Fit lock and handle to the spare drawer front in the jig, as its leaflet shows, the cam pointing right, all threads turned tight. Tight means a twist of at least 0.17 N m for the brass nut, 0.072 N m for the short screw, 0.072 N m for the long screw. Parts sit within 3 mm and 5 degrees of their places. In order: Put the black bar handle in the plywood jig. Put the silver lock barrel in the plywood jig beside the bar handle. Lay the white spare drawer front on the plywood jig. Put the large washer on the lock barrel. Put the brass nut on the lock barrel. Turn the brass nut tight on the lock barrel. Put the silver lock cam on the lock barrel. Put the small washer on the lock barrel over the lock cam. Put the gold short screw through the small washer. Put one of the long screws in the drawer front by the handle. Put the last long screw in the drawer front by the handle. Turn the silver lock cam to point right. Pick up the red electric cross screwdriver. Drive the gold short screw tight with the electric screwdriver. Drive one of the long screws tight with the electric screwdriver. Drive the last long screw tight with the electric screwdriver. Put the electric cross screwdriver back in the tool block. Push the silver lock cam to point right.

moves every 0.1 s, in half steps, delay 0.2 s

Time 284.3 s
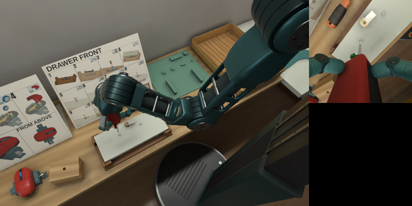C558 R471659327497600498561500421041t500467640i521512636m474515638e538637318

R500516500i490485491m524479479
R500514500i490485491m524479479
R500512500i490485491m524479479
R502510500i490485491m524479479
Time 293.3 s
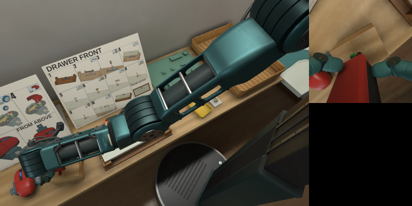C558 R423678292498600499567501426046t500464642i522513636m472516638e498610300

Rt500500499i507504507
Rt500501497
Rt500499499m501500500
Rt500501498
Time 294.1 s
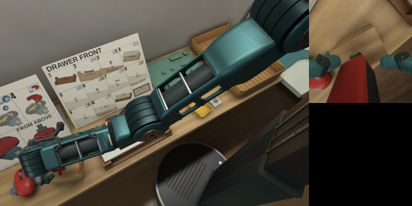C558 R423679292498600499567501426063t500461646i534520646m465520646e498610300

R500486500
R500468500
R500446500
R500426500
R500410500
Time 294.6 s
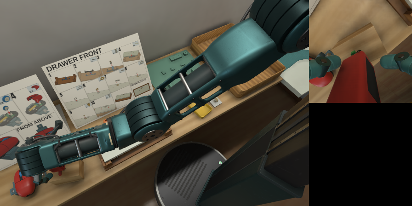C558 R423674292498600499567501426063t500461646i534520646m465520646e499610300

R500408500
R500426500
R500452500
R500476500
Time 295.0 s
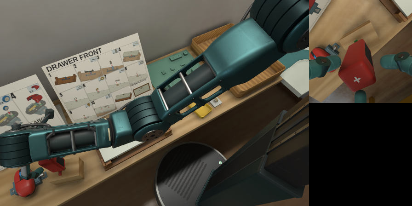C558 R423658292497600499567501426063t500461646i534520646m465520646e499610300

hold
hold
hold
R505492505500500502500t500504495i495497493m505497493
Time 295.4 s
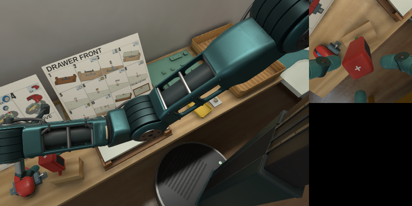C558 R423652292498600499567501426063t500461646i534520646m465520646e497609300

R513484511500502508500t500505493
R526482522496512524500i496498493m504498493
R539484532489522540500i497498496m503498496
R554486544484530551500t500501498
R565488554481536556500t500501498
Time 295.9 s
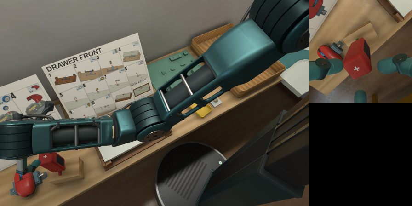C558 R425649294490599498564505424051t500466640i529517639m471517639e502614301

R578492565479542550500t500503498
R586498574477546541500t500501501i497498498m503498498
R589508579480546526500t500500501i500500499m500500499
R592520582482546513500t500501499i501500500
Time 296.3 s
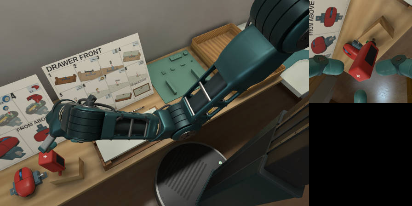C558 R438646305453588493539514409047t500467637i527516637m473516637e526632309

R589532579484546500500m499501501
R585544578485546489500
R578556573489542472500
R571570569489536457500
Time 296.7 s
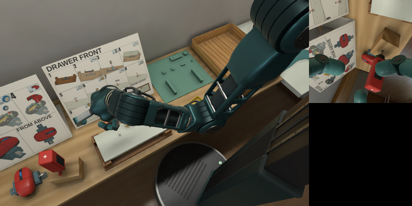C558 R454648319441580499510506401046t500468637i527515636m473515636e546638317

R560584559493524448500
R552594551495512446500
R542602543494512450500
R535606535491520457500
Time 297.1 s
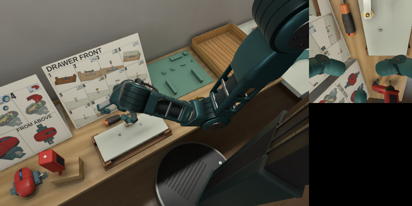C558 R471661334460591505482498402046t500469637i527516636m473516637e549639319

R525596525492528467500
R516574517493530479500
R506542509498520490500
R502514501
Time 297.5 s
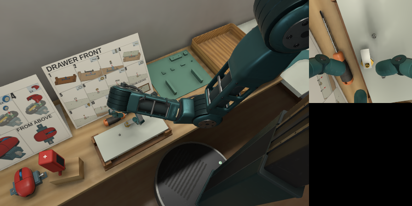C558 R481685343496600501468500405046t500469637i527516636m473516637e543638321

hold
R502498500500500500500
R500502500
R498510500
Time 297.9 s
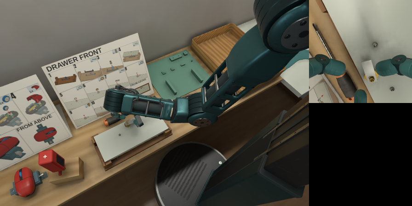C558 R482690344500600500460500408046t500469637i527516636m473516637e541637322

R498520500
R500524500
R502524500
R502520500
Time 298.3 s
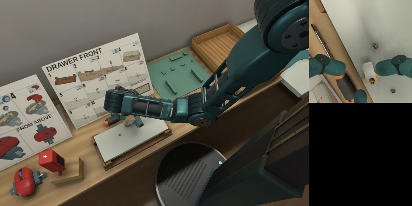C558 R482692344500600500460500409046t500469637i527516636m473516637e540637322

R500514500
R497508503
R494502508
R494500510
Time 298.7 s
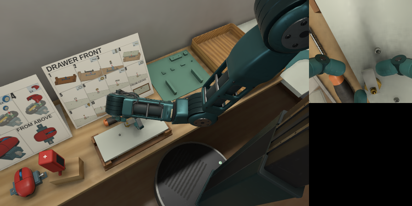C558 R482697344500600500460500409046t500469637i527516636m473516637e541637322

R496500509
R496500507
R494500510i498499500
R494500510
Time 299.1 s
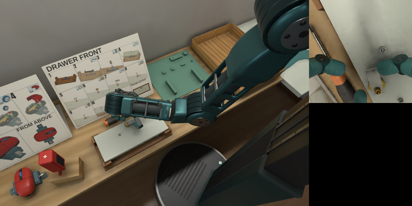C558 R481697345500600500460500408047t500469637i529517637m473516637e540637322

R494500510i495497499
hold
Ri492495498
Ri491495497
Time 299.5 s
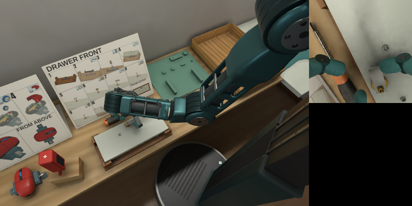C558 R481697346500600500460500409050t500469636i532518638m473516637e539637323

Ri490494497
Ri489494496
Ri489493496
R496500507i488493496
Ri488493495
Ri487493495
R494500510
Ri487492495
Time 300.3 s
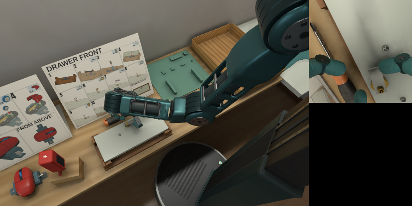C558 R481697346501600500460500409049t500469636i531518637m473516637e539637323

R493500512i486492494
R491500515
Ri485491494
Ri484491493
hold
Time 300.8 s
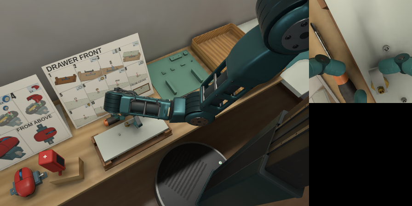C558 R481697346501600500460500409049t500469636i531518637m473516637e538637323

Ri484490493
Ri483490492
hold
Ri482490492
Ri482489491
Ri481489491
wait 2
Ri481489490
R489500515
Ri480489490
hold
R490498517i480488489
hold
Ri479488489
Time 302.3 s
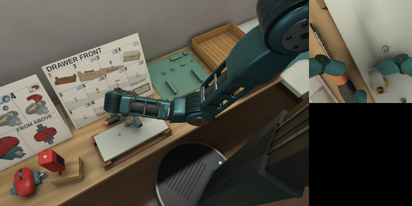C558 R481697346501600500460500409048t500469636i529517637m473516637e538637323

hold
hold
Ri479488488
Ri478487488
hold
hold
Ri478487487
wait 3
R491500513i477487487
R494498508
R497498503i478487487
R498498500
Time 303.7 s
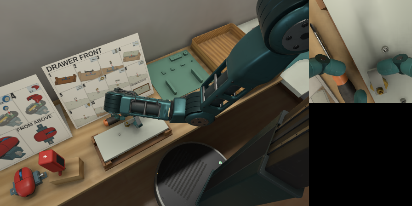C558 R481697346501600500460500409047t500469636i528516636m473516637e539637323

R498498500i482490488
R496498501i485491489
R496496501i488493491
R497496503i490494492
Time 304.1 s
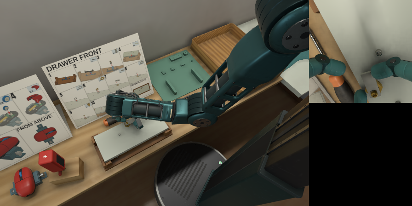C558 R482698344501600500460500409041t500469636i521512634m473516637e540637322

Ri493496495
Ri495497496
Ri496498497
Ri498499499m501500499
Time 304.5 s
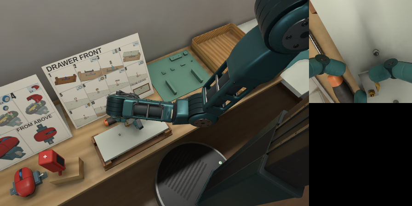C558 R482697343500600500459500409039t500469636i518510632m472516637e541637322

Rt500498501i501501502m498501501
R497498505t500497502i503502504m498501502
R497500505i504502505
R497500505i505503504
Ri505503504
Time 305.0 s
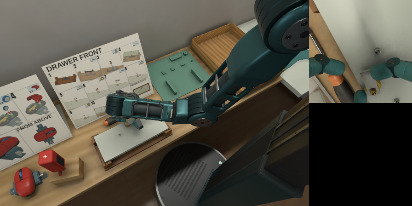C558 R482697344500600500460500409043t500467637i521512633m472516638e541637322

Ri505503503
Ri504502502
hold
R500500500i501501500
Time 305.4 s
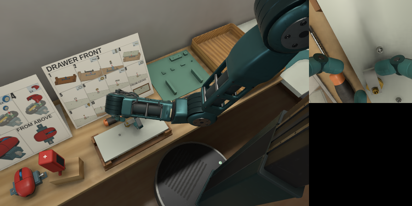C558 R482697344500600500460500409049t500466638i526515638m471517639e540637322

hold
Ri500500499
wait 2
R500492500
R500482500500498500500
R502460500500490502500
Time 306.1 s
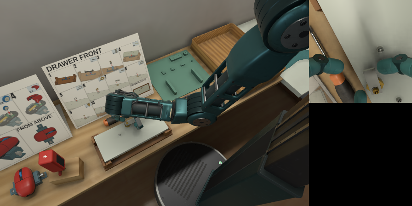C558 R482697344500600500460500409051t500466638i529517638m471517639e540637322

R506436501500480502500
R512410499501466506500
R524396498504458509500
R554408493508468517500
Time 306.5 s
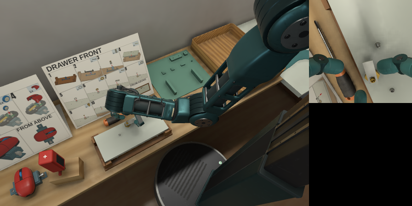C558 R482691344499600500464500407051t500466638i529517638m471517639e542638322

R576432492512482522500
R581468492511488520500
R568496493508488515500
R540508496504492507500
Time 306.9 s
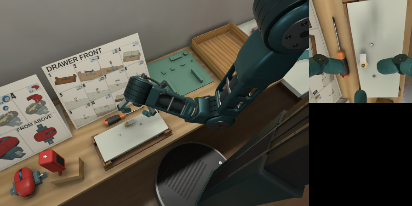C558 R491670343487599505488503401051t500466638i529517638m471517639e557639320

hold
hold
hold
hold
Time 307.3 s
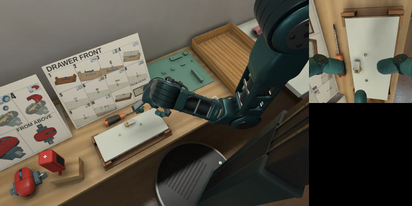C558 R501670342480598507493506400051t500466638i529517638m471517639e572639320

hold
hold
hold
hold
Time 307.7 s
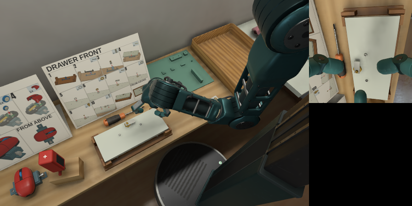C558 R500670342480598507493506400051t500466638i529517638m471517639e572639320

hold
hold
hold
hold
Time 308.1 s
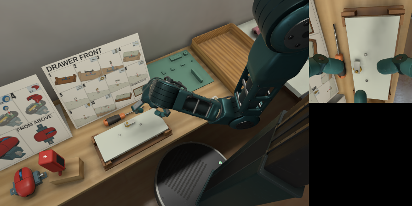C558 R500670342480598507493506400051t500466638i529517638m471517639e572639320

hold
hold
hold
hold
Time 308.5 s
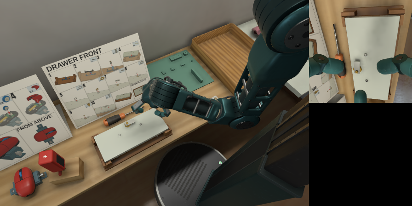C558 R500670342480598507493506400051t500466638i529517638m471517639e572639320

hold
hold
hold
hold
